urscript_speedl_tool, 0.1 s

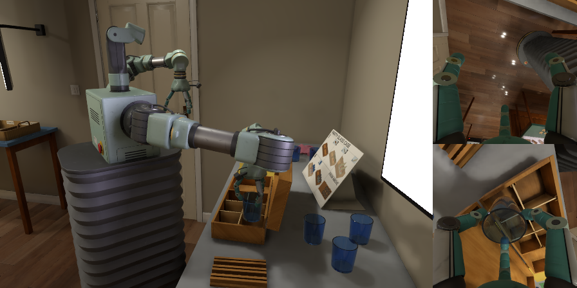R 127 511 978, 0 100 0, -29 0 96, 67, tips 0 -43 146, 35 20 146, -36 21 146. L -178 264 1472, 0 100 0, 53 0 -85, 142, tips 0 82 147, 71 -41 147, -71 -41 147. Base. Camera 670, 0 29 96, 100 1 0

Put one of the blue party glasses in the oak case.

speedl(in_tool([0.002, -0.001, 0.021, 0.00, 0.00, 0.00]), a=5) # right
rq_move(161) # right
set_thumb([0.000, 0.000, 0.000]) # right
set_index([0.000, 0.000, 0.000]) # right
set_middle([0.000, 0.000, 0.000]) # right
speedl(in_tool([0.000, 0.000, 0.000, 0.00, 0.00, 0.00]), a=5) # left
rq_move(0) # left
set_thumb([0.000, 0.000, 0.000]) # left
set_index([0.000, 0.000, 0.000]) # left
set_middle([0.000, 0.000, 0.000]) # left
set_base([0.000, 0.000, 0.00])
